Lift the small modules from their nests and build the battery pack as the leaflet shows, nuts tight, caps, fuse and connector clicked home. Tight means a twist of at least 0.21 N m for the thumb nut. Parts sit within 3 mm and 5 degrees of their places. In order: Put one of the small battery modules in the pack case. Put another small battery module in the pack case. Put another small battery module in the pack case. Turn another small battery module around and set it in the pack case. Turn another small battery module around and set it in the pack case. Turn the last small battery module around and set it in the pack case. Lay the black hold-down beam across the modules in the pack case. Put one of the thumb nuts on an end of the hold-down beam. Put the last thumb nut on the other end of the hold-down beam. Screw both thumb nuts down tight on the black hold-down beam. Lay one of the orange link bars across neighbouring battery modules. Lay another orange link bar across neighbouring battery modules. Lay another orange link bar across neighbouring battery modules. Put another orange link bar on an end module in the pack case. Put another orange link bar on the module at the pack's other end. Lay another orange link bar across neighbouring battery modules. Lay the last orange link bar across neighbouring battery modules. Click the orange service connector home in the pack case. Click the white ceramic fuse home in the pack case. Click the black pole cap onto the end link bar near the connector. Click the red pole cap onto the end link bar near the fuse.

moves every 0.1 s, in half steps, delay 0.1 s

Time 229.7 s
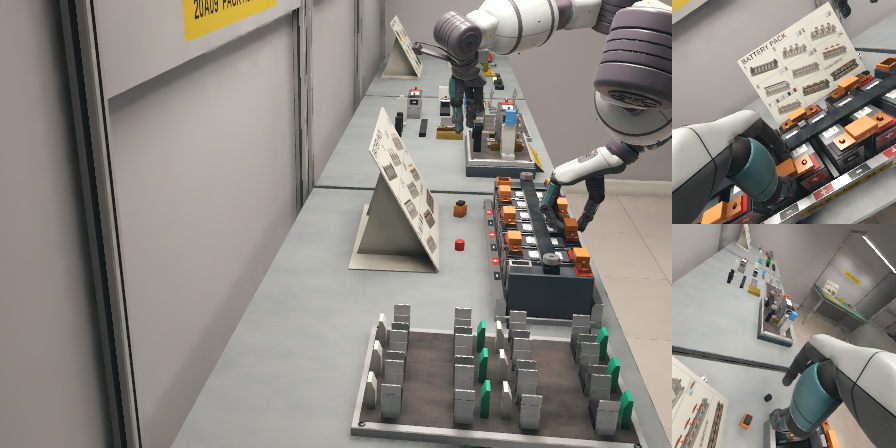C521 R579605713499600500555501584025t521526653i522589654m508554593e668539731 L618636616500600505599501485020t522462653i533421655m509421654e604538511

L500508500e498504502
L500506500e498504500
Le500502504
hold
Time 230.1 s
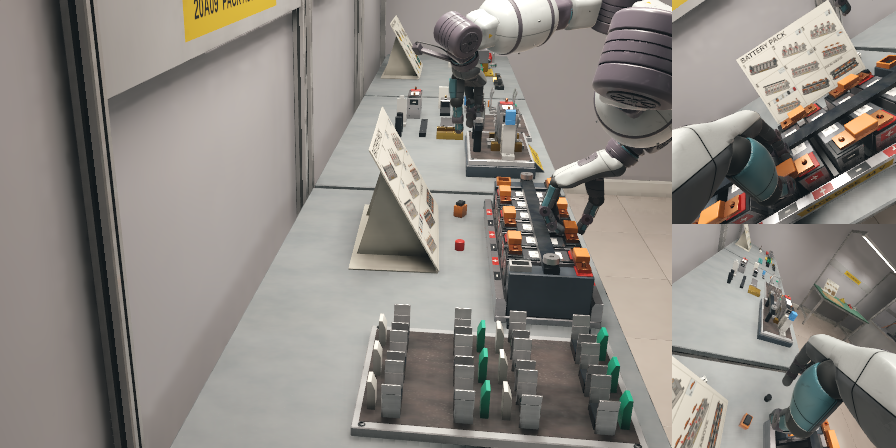C521 R579605713499600500555501584025t521526653i522589654m508554593e668539731 L618637616499600505599501485020t523462653i534421655m509421654e604538512

hold
L500500500t501489497i499508498m499504499
L500496500t500496499i500503499m500502499
L500494500t500501500i500499500m501500500
L500490500m500499500
L502468500i500499500m500499500
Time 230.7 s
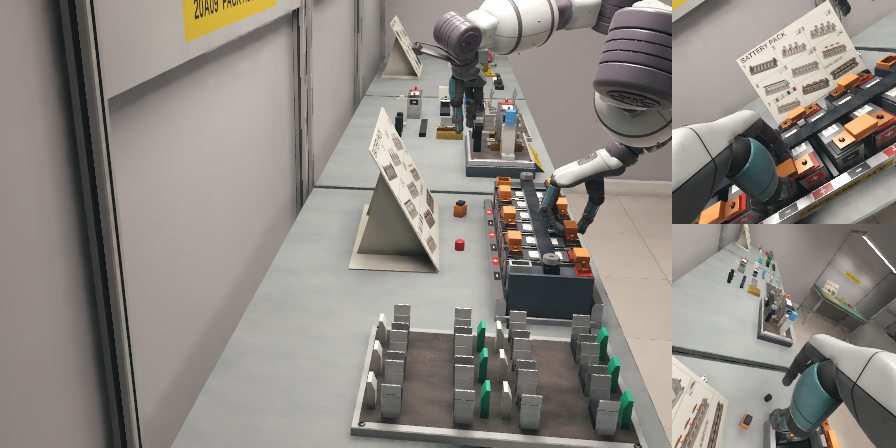C521 R579605713499600500555501584025t521526653i522589654m508554593e668539731 L618636616500600505599501485023t522464653i534420655m510421654e604537511

L502450500t500501500i500499500m500499500e517464485
L500460500t500503500i500497500m500497500
Lt500506500i500495500m500495500
Lt499505500
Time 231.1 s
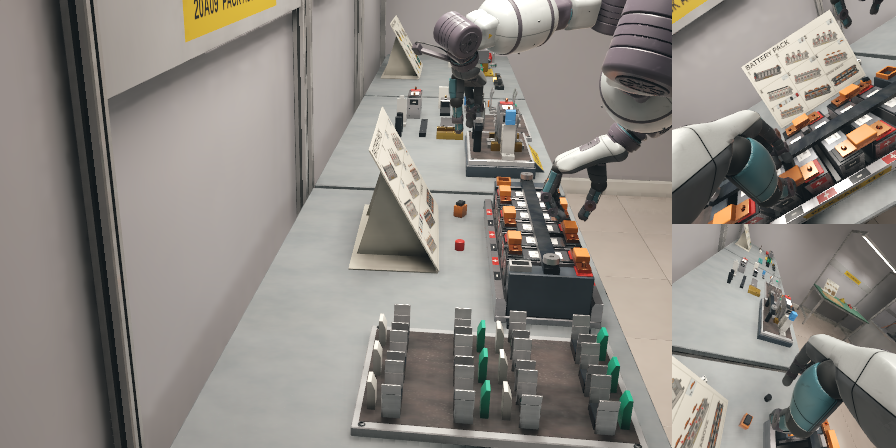C521 R579605713499600500555501584025t521526653i522589654m508554593e668539731 L618628616499600505599501484027t522465653i534418655m509418654e606532509

hold
hold
hold
Rt500499500i500503501m500500501
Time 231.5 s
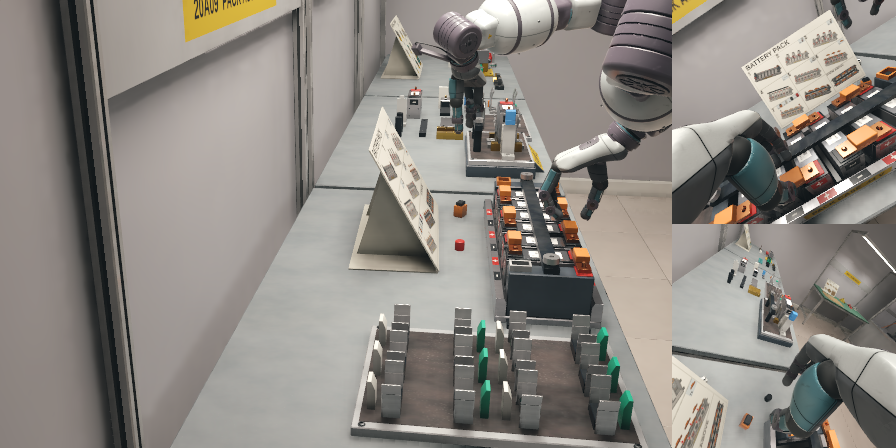C521 R578605713499600500555501584025t521526653i522589654m508554593e668539731 L618629617500600505599501484034t522469653i534415655m509415654e606533509

Rt500491502i501510502m499502514
Rt500477502i505525502m498512538
Rt500469500i509532500m499547555 Lm500500501
Rt501474498i507526497m501573543
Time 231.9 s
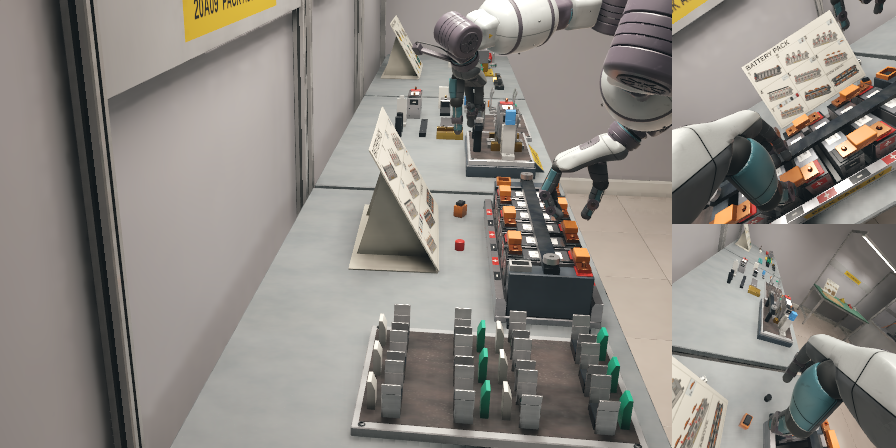C521 R579605713499600500555501584054t521510655i525609657m507560623e668539731 L618629617500600505599501484034t522469653i534415655m509415654e606533509

Rt500482497i507514498
Ri504506499m502529502
Rm501509499
Ri500501500
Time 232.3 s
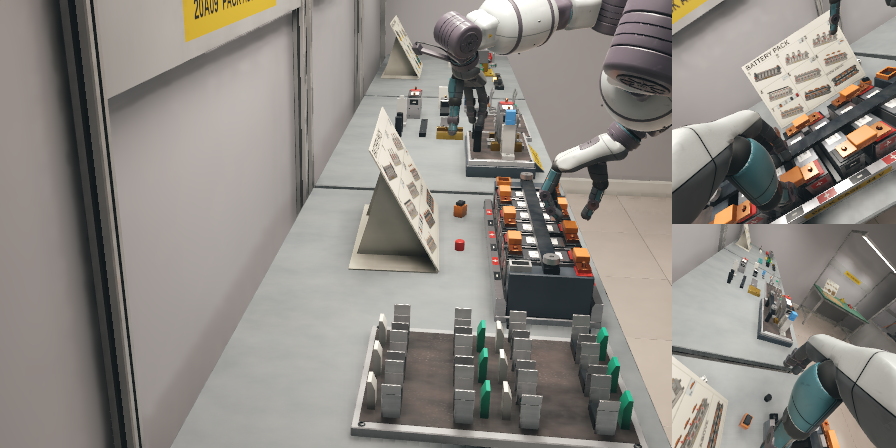C521 R579605713499600500555501584119t521487652i534629654m509628655e668539731 L618629616500600505599501484035t521470653i534415655m510415655e606533509

hold
hold
hold
hold
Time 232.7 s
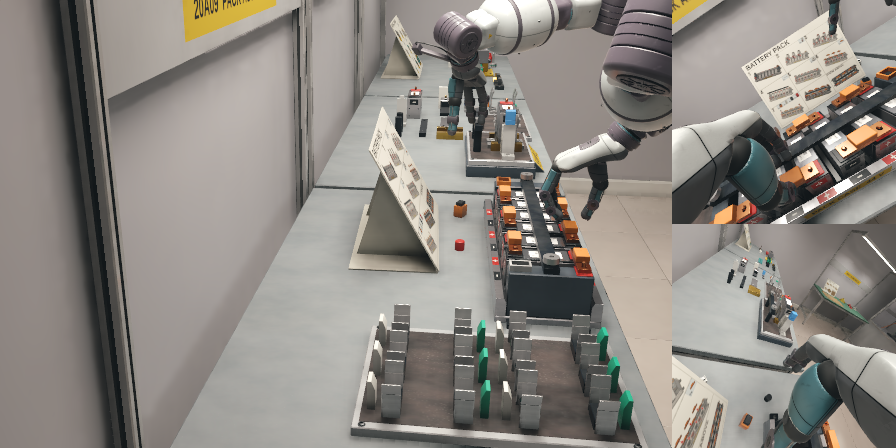C521 R579605713499600500555501584119t521486652i533628654m509630655e668539731 L618629616500600505599501484035t521470653i534415655m510415655e606533509

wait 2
R500502498500510500500t500509501i500497500m500496500 L481488490
R498506498500524500500t500512501i500493500m500493500e483492485 L458476479
R496522494500544500500t500513501i500492500m500490500e470492476 L427468464
R495538490500558500500t500511500i501493499m500490500e460502473 L404468452
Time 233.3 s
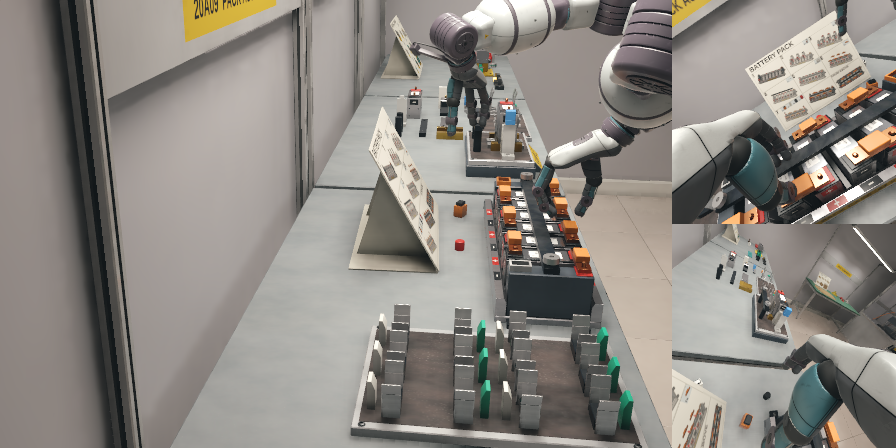C521 R578607713498600500568501573102t521498653i533619655m509623654e665538729 L610625613500600505599501484035t521470653i534415655m510415655e609532500

R495556492500568498500t500511500i501493499m500490500e456522478 L387470445502498500500
R494566495500574498500t500511500i500491500m500490500e458536483 L383472445
R494570495500576498500t500511500i500490500m500489500e465542489 L383474445
R496572494498576500500t500511500i500490500m500489500e474544496 L383474447500498502500
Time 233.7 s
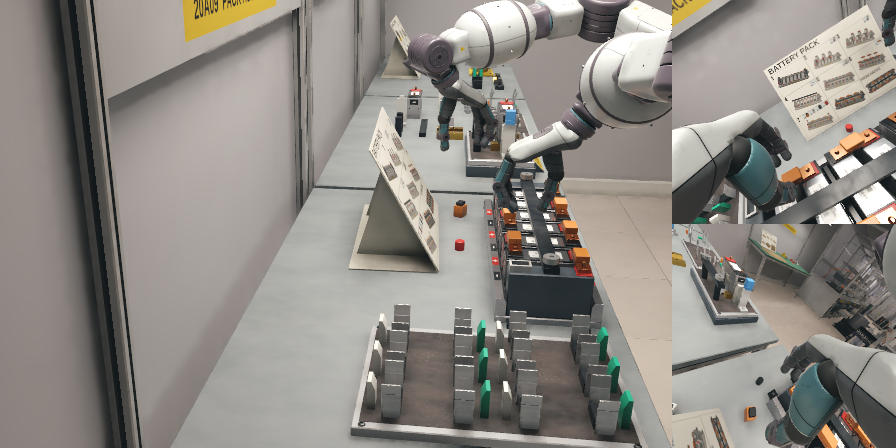C521 R577620711499600501596501529076t521512653i534609655m509610654e657545725 L585619601500600505599500485035t521470653i534415655m510415655e615535482

R496572494498576500500t500511500i500490500m500489500 L385474445
R496574494498574500500t500509500i500490500m500489500 L385476443e519514458
R496574494498572500500t500507500i500489500m500489500 L383476444e515510469
R496572494498566500500t500501500i500495500m500495500 L383476446500498502500e510512475
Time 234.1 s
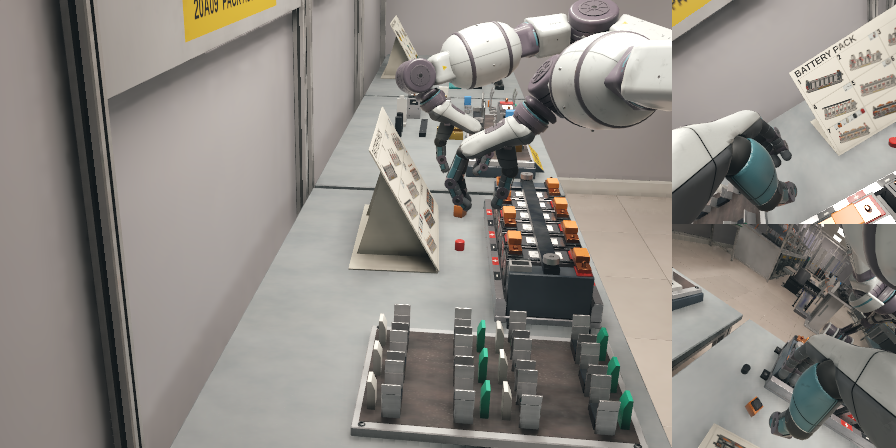C521 R576635710499600501597501475051t521524653i534595655m509595655e654554726 L561613589500600505599500486035t521470653i534415655m510415655e619537472

R498560496498552500500t500501500i500495500m500495500 L383478446e506512481
R498544498498534502500i500498500m500499500 L385478445
R500522498498516502500t501509499i499494499m500495499 L387478445
Rt500501500i500499500m500499500 L393480449500498502500e494510502
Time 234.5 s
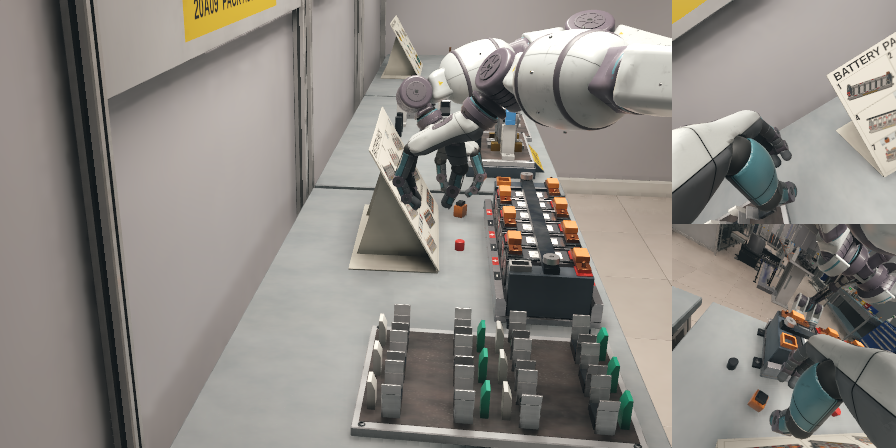C521 R576645709500600500586500449043t521527653i533590655m509591654e654560728 L537609577500600505599500486035t521470653i534415655m510415655e619541470

Rt500504500i500497500m500497500 L416484459
R500500502500500500500t500497500i500502500m500501500 L444490473
Rt500498500m500501500 L471496488
Ri500502500
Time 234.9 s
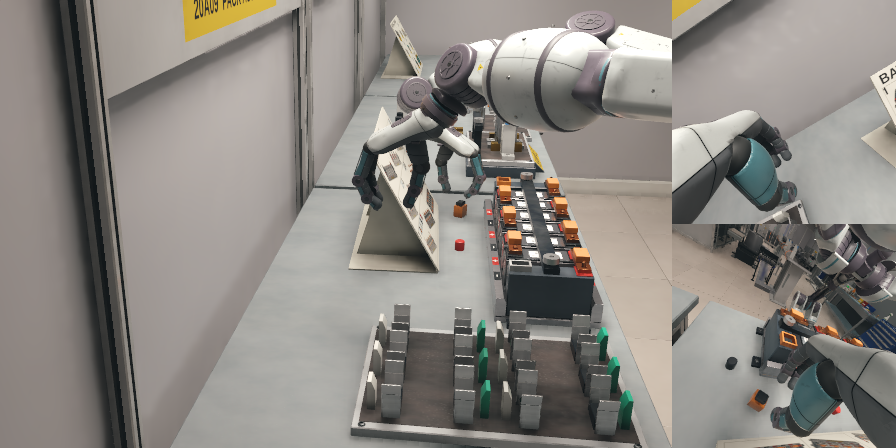C521 R576645709500600500586500449042t521527653i533590654m509590654e655560728 L523606571500600506599501487035t521470653i534415655m510415655e618542471

hold
L502498500
hold
hold
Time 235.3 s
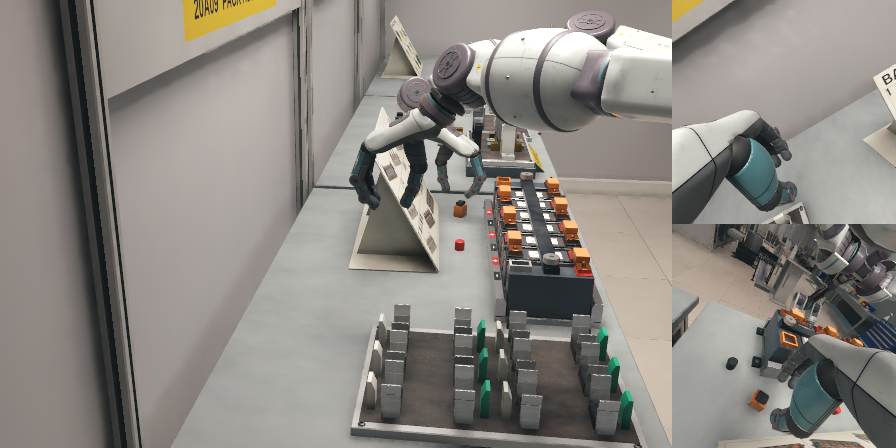C521 R576645709500600500586500449043t521526653i533590654m509590654e655560728 L523606571499600506599501487035t521470653i534415655m510415655e618542471

R505514510500506500500t500503500i500497500m500497500
R512526521500510502500t500502500i500499500m500499500
R516538527500510502500t501511498i500495499m500495499
R514540523500508500500t500501500i500498500m500498500
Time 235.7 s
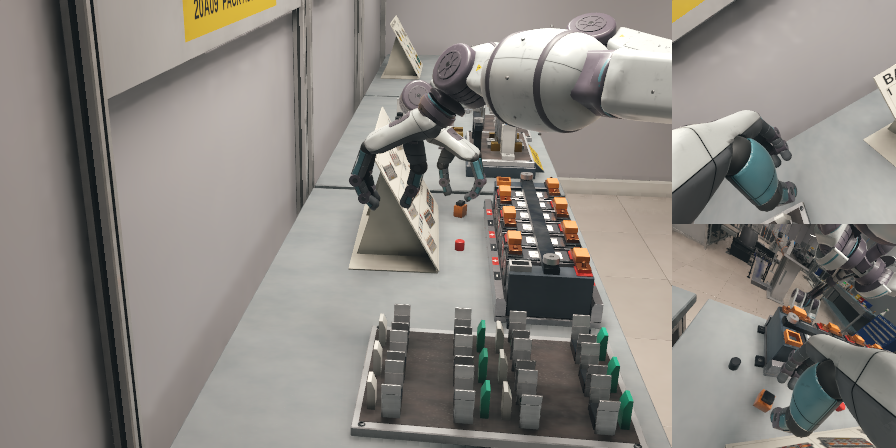C521 R577649712499600500583501445037t522531652i533588654m509588654e657562730 L523606571499600506599501487035t521470653i534415655m510415655e618542471

R507542511t500503500i500498500m500498500
R502538504500502500500t500510498i500495499m500495498
R500524498t500499501i500499501m500498501
R500510500t499500501i500497501m500497501
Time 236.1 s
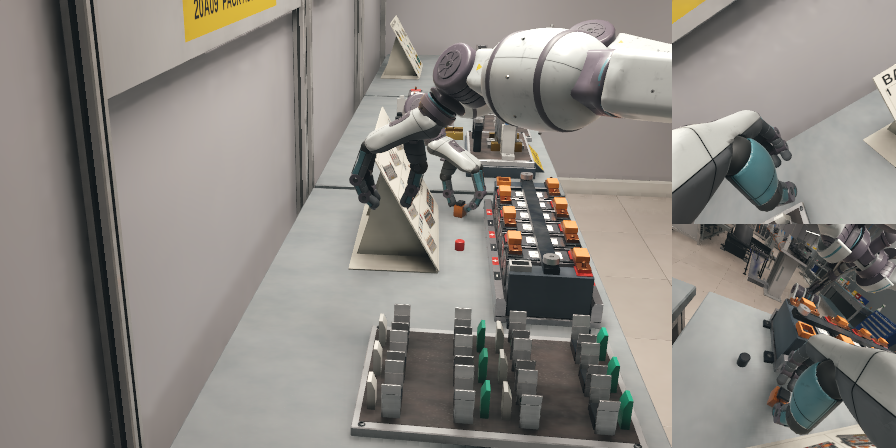C521 R578657714499600500582501443025t522537652i533584654m509583653e657566731 L523606571499600506599501487035t521470653i534415655m510415655e618542471

Rt499499501i500497500m500498501
R500500500i500494500m500495500
Rt500503500i500495500m500495500
Rt500503500i500495500m500495500
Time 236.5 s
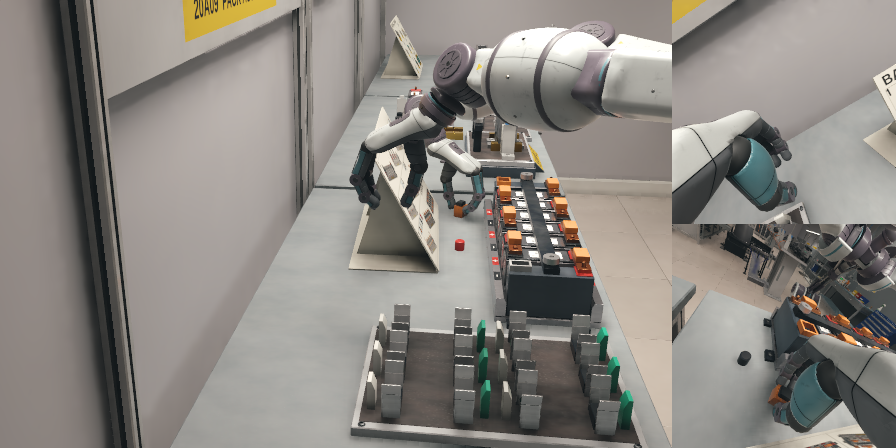C521 R578657714499600500582501443022t521536653i533579655m509579655e657566731 L523606571499600506599501487035t521470653i534415655m510415655e618542471

Rt500499500i500499500m500499500
Rt501510497i499494498m500495498
Rt502522493i499489496m499491495
Rt503529490i498486495m499487494
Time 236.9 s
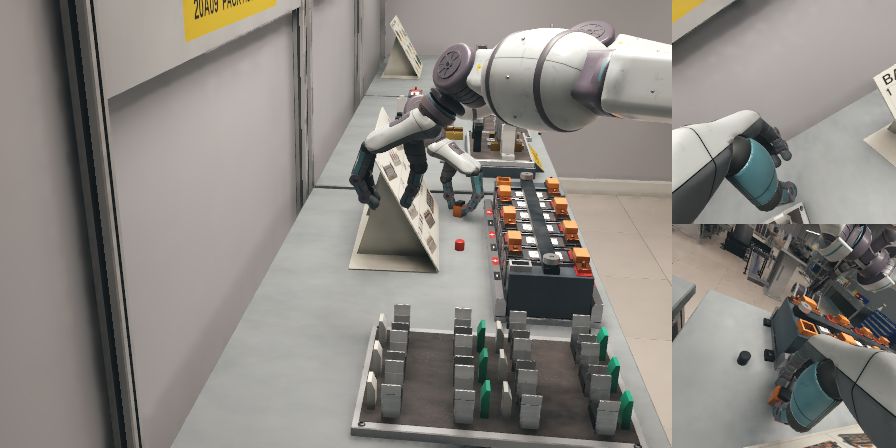C521 R578657714499600500582501443019t521537652i533577654m509577654e657566731 L523606571499600506599501487035t521470653i534415655m510415655e618542471

R500496500
R500478500
R500454500e506472500
R502414498500498500500
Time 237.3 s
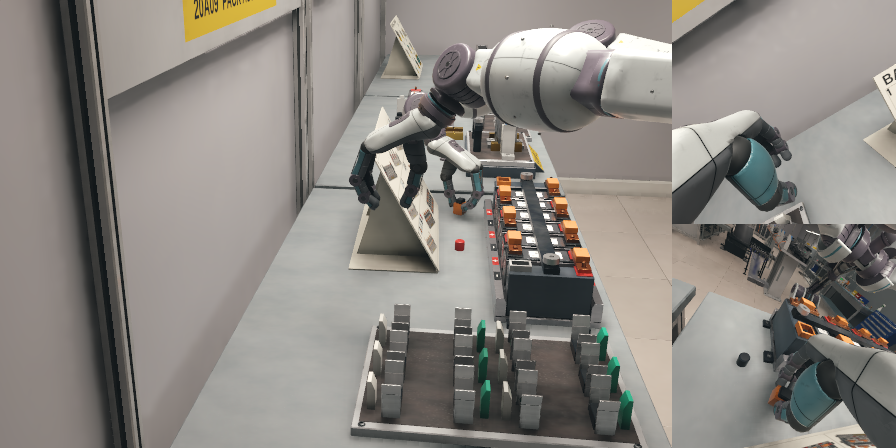C521 R578653714499600500582501443018t521538652i533577654m509577654e658564731 L523606571499600506599501487035t521470653i534415655m510415655e618542471

R507384489500492500500
R524378472500474500500
R549398456500458500500e531442507
R583430455500448498500
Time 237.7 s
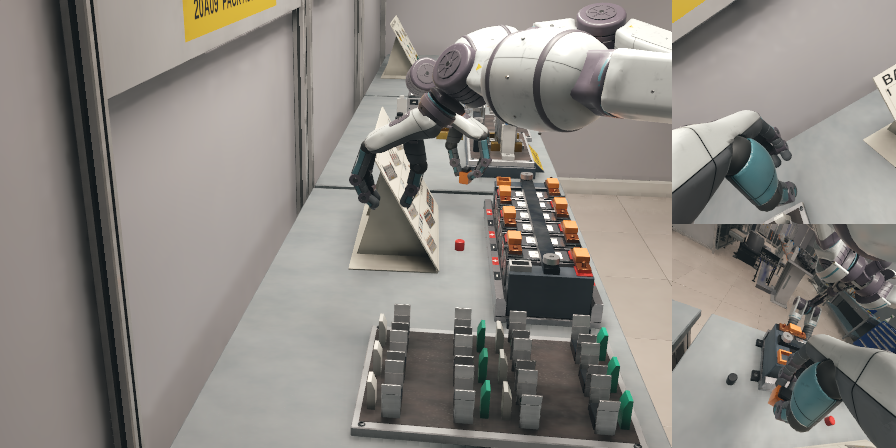C521 R583630709498600500591502458018t521538652i533577654m509577654e664552733 L523606571499600506599501487035t521470653i534415655m510415655e618542471

R605464463500448498500
R593502478500462498500
R561522489500478498500
R528522496500490496500
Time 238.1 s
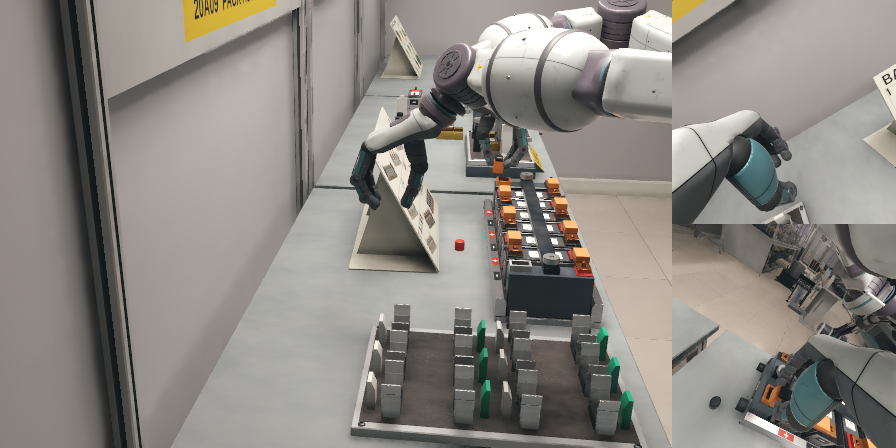C521 R601627703497600501599503484018t521538652i533577654m509577654e675550739 L524606571499600506599502487035t521470653i534415655m510415655e618542471

R508512497
R500502498
hold
hold
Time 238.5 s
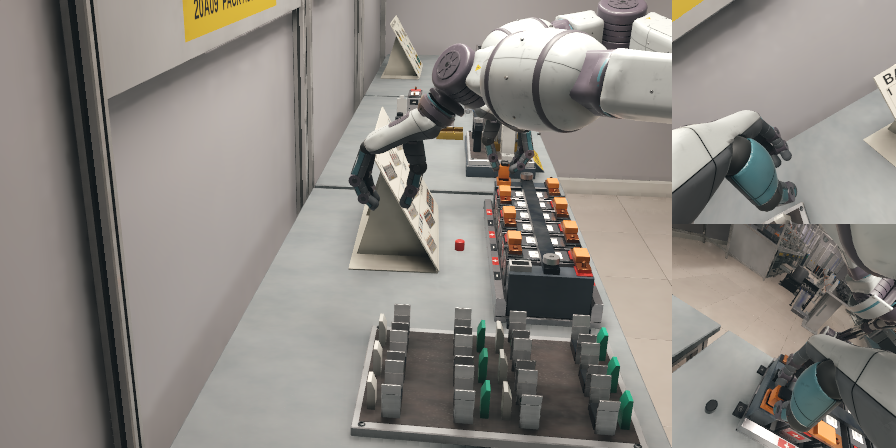C521 R602628703498600500599502486018t521538652i533577654m509577654e676551740 L523606571499600506599501487035t521470653i534415655m510415655e618542471

hold
hold
R500502502
Re500494498
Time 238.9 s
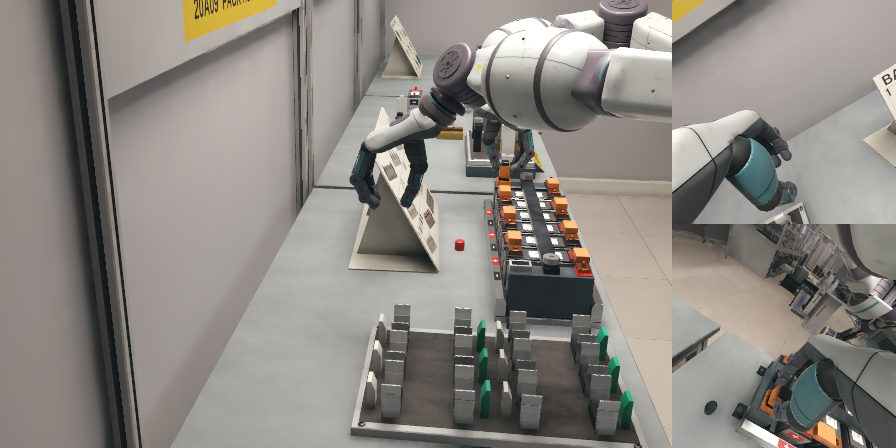C521 R603628703499600500599501486018t521538652i533577654m509577654e676551740 L523606571499600506599501487035t521470653i534415655m510415655e618542471

hold
hold
hold
hold
R500504500498502500500
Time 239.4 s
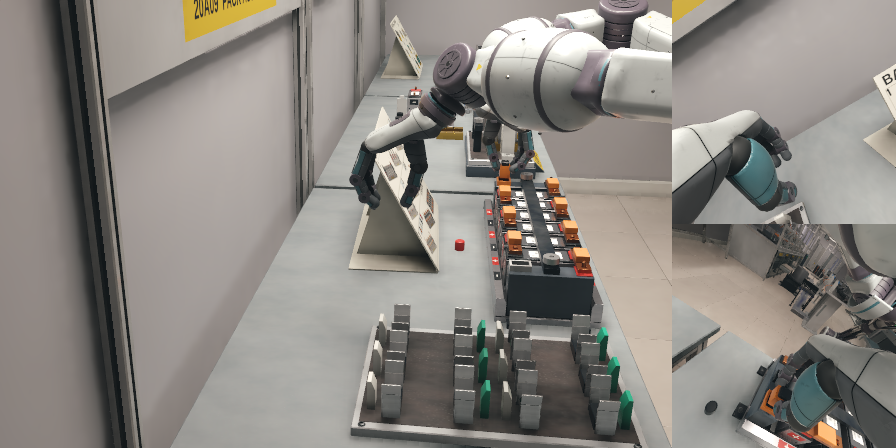C521 R603628703499600500599501486018t521538652i533577654m509577654e676550739 L523606571499600506599501487035t521470653i534415655m510415655e618542471

R500506498498502502500
R500510498
R500510500
R500512500
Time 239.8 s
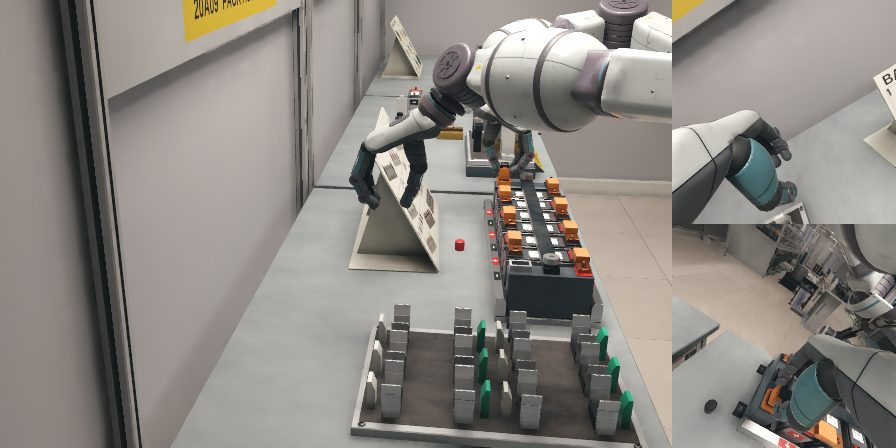C521 R603630703498600500599502485018t521538652i533577654m509577654e676551740 L523606571499600506599501487035t521470653i534415655m510415655e618542471

R500512500
R500512500
R500514500
R500516500
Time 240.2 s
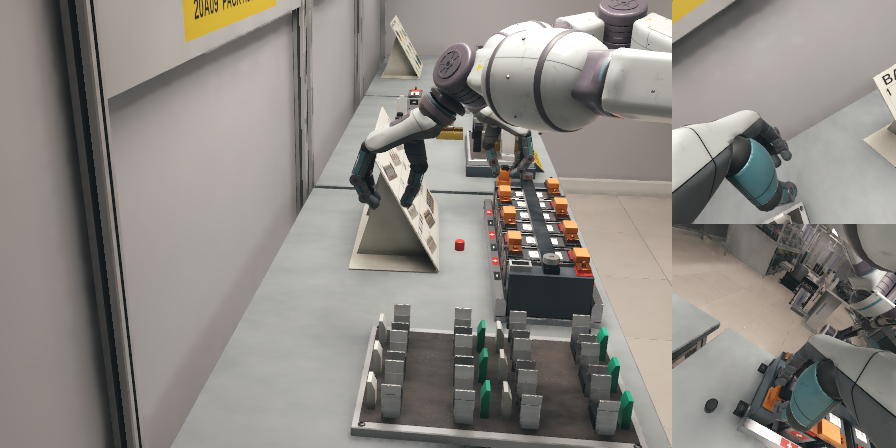C521 R603632703498600500599502485018t521538652i533577654m509577654e676552740 L523606571499600506599501487035t521470653i534415655m510415655e618542471

R500520500
R500520500
R500518500
hold
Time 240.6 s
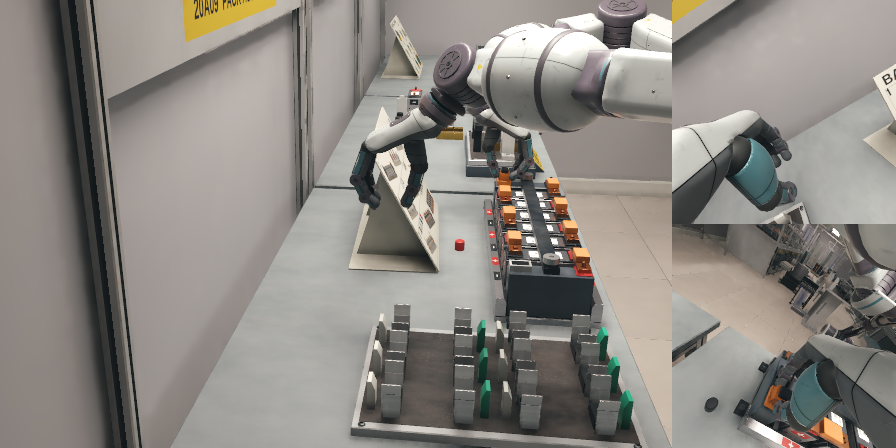C521 R603633703498600500599502485018t521538652i533576654m509577653e675552740 L523606571499600506599501487035t521470653i534415655m510415655e618542471

hold
R500510500t502521494i499490497m500491497 L498502502
R500504500t501507498i500496499m500497499
R500502500t500499500i499500500m500500499
R500500500i499501500m500501500
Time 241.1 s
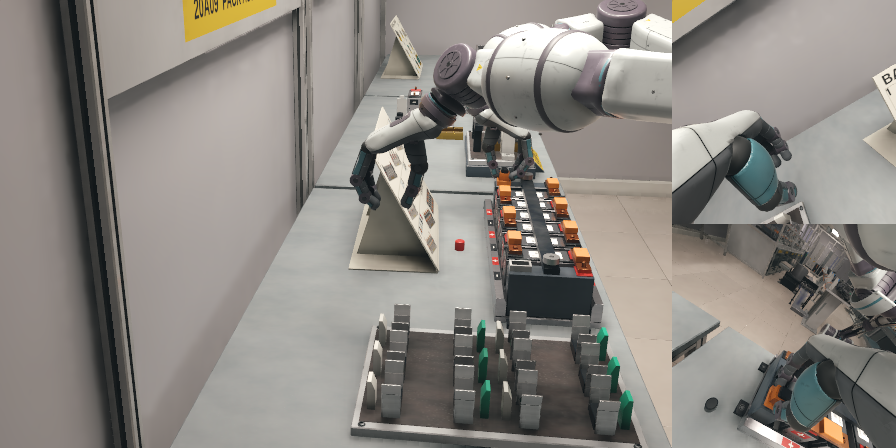C521 R603633703498600500599502485019t521537652i534577654m509577654e675552740 L523606571499600506599501487035t521470653i534415655m510415655e618542471

R500496500i500501500
R500490500t500500499i500501500m500501500
R500470500t500498500i500503500m500503500
R500454500t500495500i500506500m500506500e508476497
